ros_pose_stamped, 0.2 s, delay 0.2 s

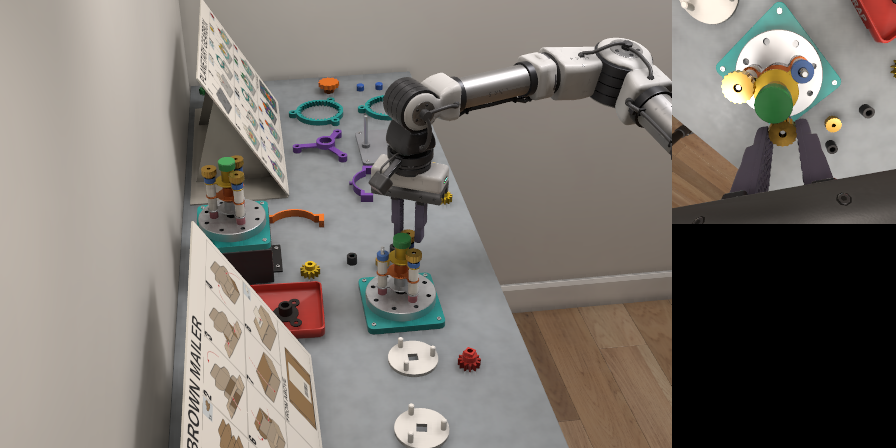R 656 -258 924, 0 0 -100, 87 -49 0, 23. Base. Camera 900 930 1740, -9 -83 -55, -99 12 -3
pose: {position: {x: 0.6564, y: -0.2577, z: 0.9241}, orientation: {x: -0.862, y: -0.507, z: 0.001, w: 0.002}}
gripper: {position: 0.0233}
base: {forward: 0.0000, left: 0.0000, turn_left: 0.000}

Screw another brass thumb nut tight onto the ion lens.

pose: {position: {x: 0.6541, y: -0.2548, z: 0.9240}, orientation: {x: -0.992, y: -0.124, z: 0.002, w: -0.002}}
gripper: {position: 0.0383}
